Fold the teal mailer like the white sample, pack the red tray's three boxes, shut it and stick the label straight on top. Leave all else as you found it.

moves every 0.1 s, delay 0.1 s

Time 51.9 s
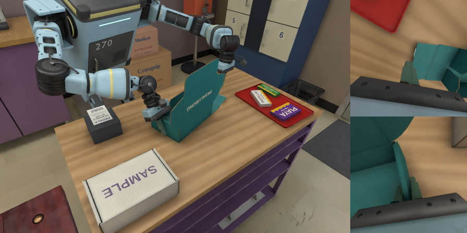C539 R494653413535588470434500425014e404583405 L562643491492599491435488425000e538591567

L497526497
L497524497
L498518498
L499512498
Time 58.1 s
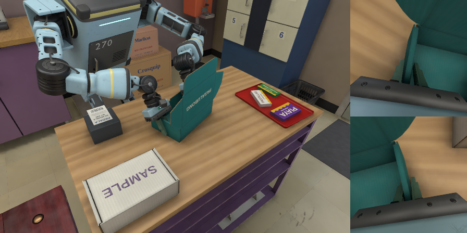C539 R494653413535589470434500425014e405583406 L531649458535589469436498423023e532596549

hold
hold
hold
hold
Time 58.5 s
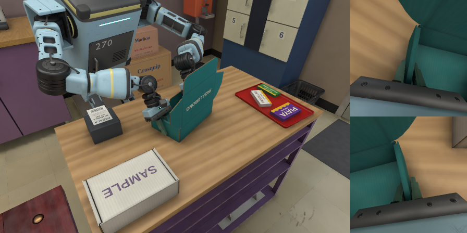C539 R494653413535589469434500425014e405583406 L532649458534589469436498423018e532596549

hold
hold
hold
hold
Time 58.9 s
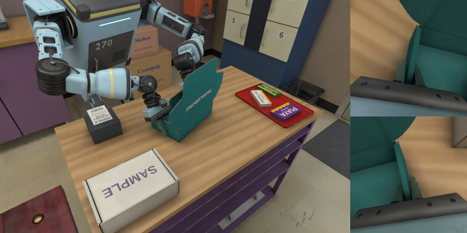C539 R494653413535589469434500425014e405583406 L532650458535588469436498423016e532596549

L498505497501499498510
L496507495501499498508
L495506495
L499502498501500499490e500497496
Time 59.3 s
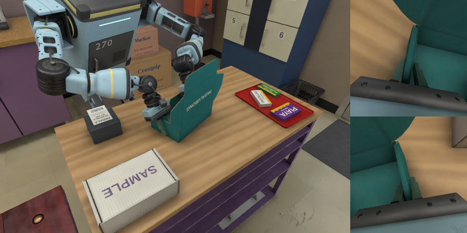C539 R494653413535589469434500425014e405583406 L531651457536588470437499422025e531597548

L501499502501501500490
L502496504501501500490
L502496503501500500491
hold
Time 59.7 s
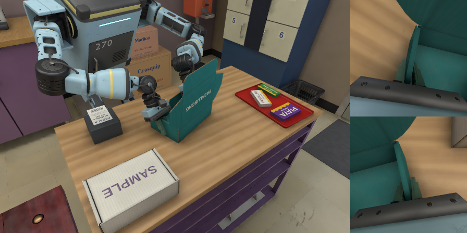C539 R494653413535589470434500425014e404583405 L531650458536588470437499423015e532596548

hold
L501500500501500499494
hold
hold
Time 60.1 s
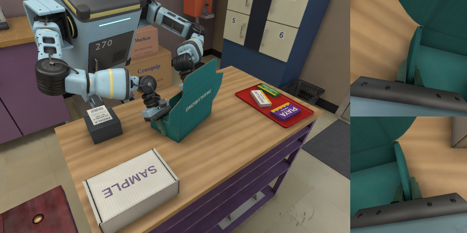C539 R494653413535589470434500424014e404583405 L532650458536588470437500422011e532596548

L500500500500500500500
hold
L500501500500500500505
L500505499
L500510499
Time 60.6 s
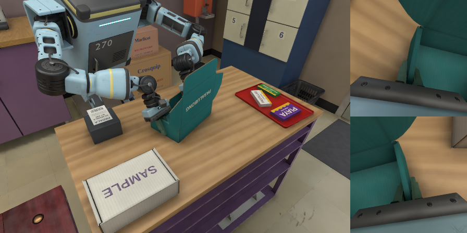C539 R494653413535589470435500424014e404583405 L532650458536588470437500422010e532596548

L500513500
L500516500
L500521500
L500525500
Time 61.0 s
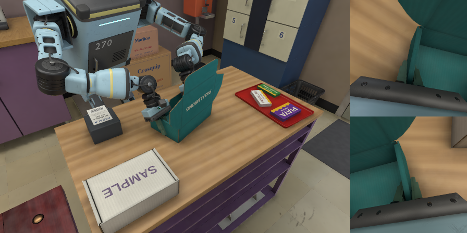C539 R494653413535588469434500425014e404583406 L532651458537588470437500422010e531597548

hold
hold
L500527501
L500529500
hold
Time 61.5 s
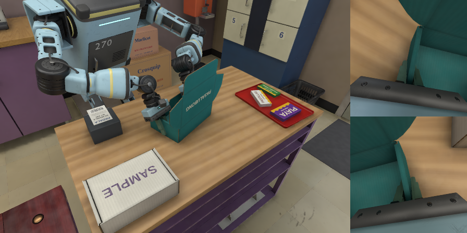C539 R494653413535588469434500425014e405583406 L532651458538587469437500422011e531597549

hold
L497515498502500502514
L495504496e499497494
L496498494
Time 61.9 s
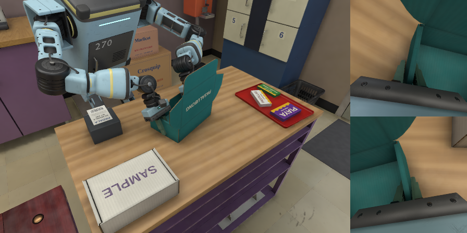C539 R494653413535589470434500425014e404583406 L531652458536589470437500423024e531598548

R501504499 L499499496500500499484
L503498501
L503495503
L502496503
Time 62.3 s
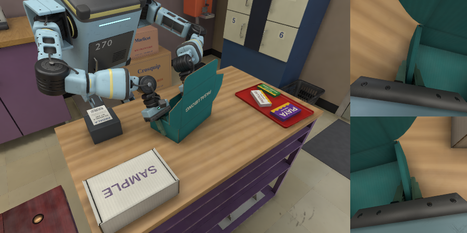C539 R494653413535589470434500425014e404583405 L531651457536589470437499423012e531596547

hold
L500498500
L500499499499500500497
hold
hold
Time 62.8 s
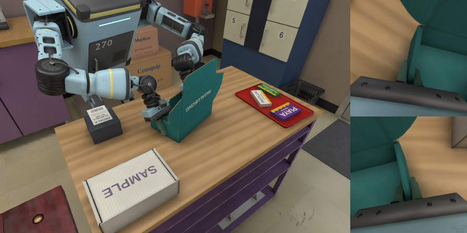C539 R494653413535589470434500424014e404583405 L532650458536589471437501422010e532596548

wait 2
L500505500
L500510500
L499514500
L499515500
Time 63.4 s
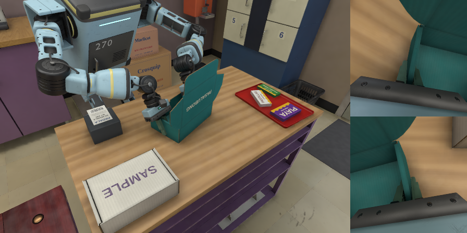C539 R494653413535589469434500425014e404583405 L532651458536588470437500422010e531597548

L499520500
L499523500
L499524500
hold
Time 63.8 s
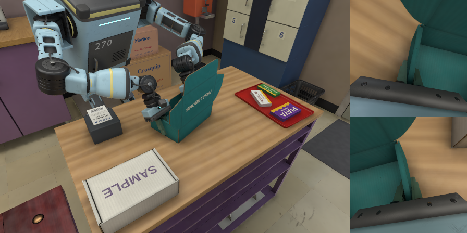C539 R494653413535588469434500425014e405583406 L532652458537588470437500423010e531597548

hold
hold
hold
L499519500500500501504
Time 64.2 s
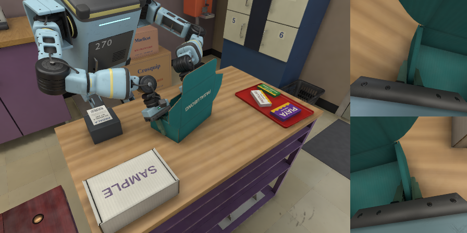C539 R494653413535589469434500425014e405583406 L532652458537588470437500423010e531597548

L499515500
L499514500
L500510500
L501507500
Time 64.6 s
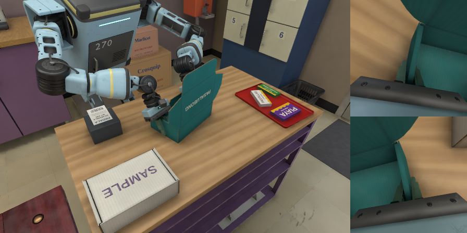C539 R494653413535589469434500425014e404583406 L532653458535589470436499423014e531598548

L501504500500500498500
L501503500
hold
hold
R500504499500500500495 L500504500500499499495
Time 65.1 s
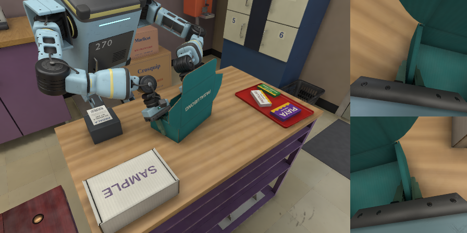C539 R494653413535589469434500425014e404583405 L532652458536589470436500423014e531597548

hold
L500505500
R502504501499499499497
L500505500500500500497
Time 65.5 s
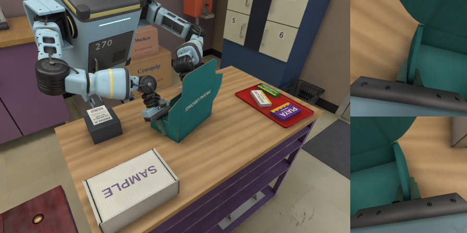C539 R493653413535589470434500425010e404583405 L532652458536588471437500422010e531597548

hold
hold
R503504503500502499500 L503504500499502500500
R504503506500503499500 L507503501499503500500
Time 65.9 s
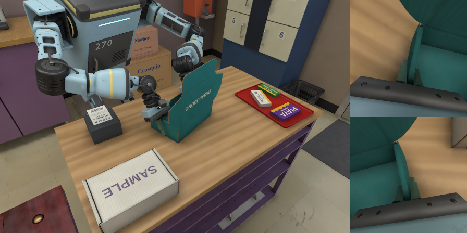C539 R493653413535589470435500424010e404583405 L532652458536588471437500423009e531597548

R505503508500504499500 L509503501500504500500
R505502508499504499500 L509502501500504499500
R504502506 L505502501
R502502503500501499500
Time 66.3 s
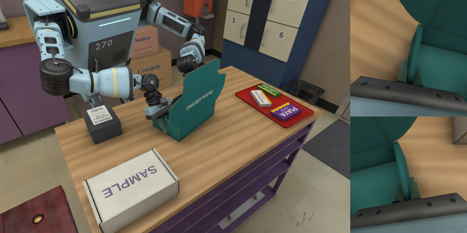C539 R495653415533589468431499428009e407584407 L536652459535588469433500426009e532597550

L500502500
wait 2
B499501499
B499503496
R501502502 B499506494
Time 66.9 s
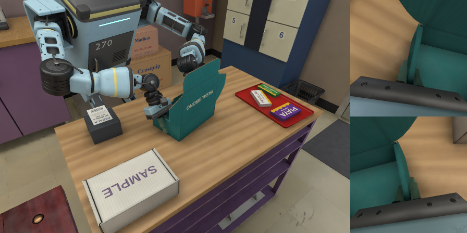C539 R495653416533589468431500428009e407584407 L536652459535588469433500426009e532597551

B498509491
B497512489
B497514486
B497516484
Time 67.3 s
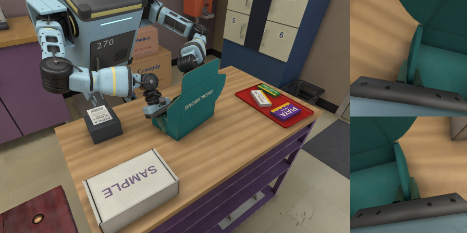C539 R493653417532589467429500430009e405584410 L535652459534588468430500428009e534597551

B496519482
B495521479
B495523477
B495525475
